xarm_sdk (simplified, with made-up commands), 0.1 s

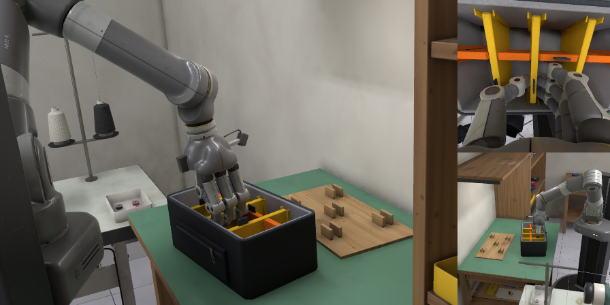R 336 -280 106, 3 -11 -99, -76 -64 5, 7, tips 0 -17 175, 30 13 178, 0 14 178, -30 14 178. Base. Camera -679 -479 559, 94 16 -30, 14 -99 -10
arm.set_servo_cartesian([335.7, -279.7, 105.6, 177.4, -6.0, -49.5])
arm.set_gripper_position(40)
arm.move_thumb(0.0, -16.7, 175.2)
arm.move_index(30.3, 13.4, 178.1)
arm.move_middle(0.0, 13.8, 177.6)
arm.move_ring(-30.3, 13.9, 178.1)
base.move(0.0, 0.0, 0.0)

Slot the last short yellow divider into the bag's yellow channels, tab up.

arm.set_servo_cartesian([335.8, -279.7, 105.2, 177.4, -6.0, -49.6])
arm.set_gripper_position(60)
arm.move_thumb(0.0, -18.7, 175.2)
arm.move_index(30.3, 16.4, 178.1)
arm.move_middle(0.0, 16.8, 177.6)
arm.move_ring(-30.3, 16.9, 178.1)
